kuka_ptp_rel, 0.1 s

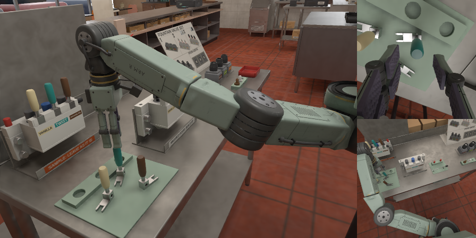R joints -69 108 76 60 81 110 151, 714 369 135, 0 0 -100, 56 -83 0, 44. Torso joints 618. Base. Camera 236 731 481, 53 -71 -47, -81 -58 -3

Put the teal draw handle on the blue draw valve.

PTP_REL {A1 -0.09, A2 -0.44, A3 0.21, A4 0.36, A5 0.20, A6 -0.42, A7 -0.11}
